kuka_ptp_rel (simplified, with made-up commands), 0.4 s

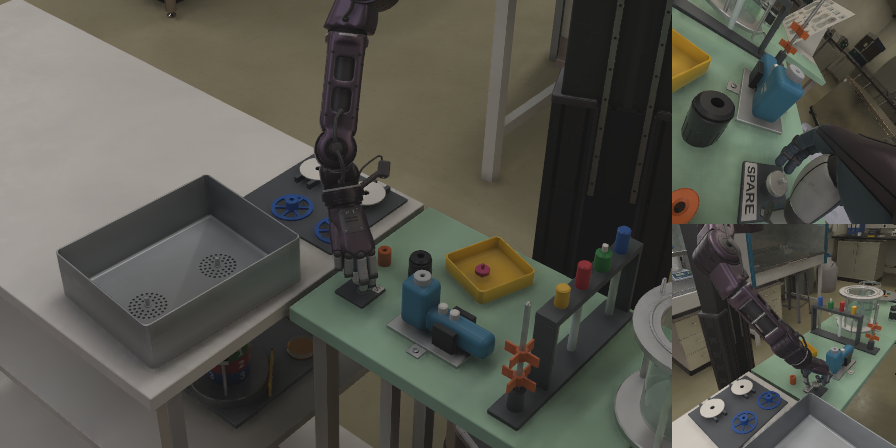R joints 33 54 -85 58 -21 16 80, 414 -338 34, 0 0 -100, 83 56 0, 37, tips 12 15 104, 20 64 105, 5 64 105, -9 34 55, -18 32 50. Torso joints 885. Base. Camera 1679 63 1164, -75 -26 -61, -32 95 -1

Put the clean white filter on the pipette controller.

GRIP(21.0)
SET_thumb({thumb_x 0.0, thumb_y 5.1, thumb_z 0.0})
SET_index({index_x 0.0, index_y -6.6, index_z 0.0})
SET_middle({middle_x 0.0, middle_y -7.0, middle_z 0.0})
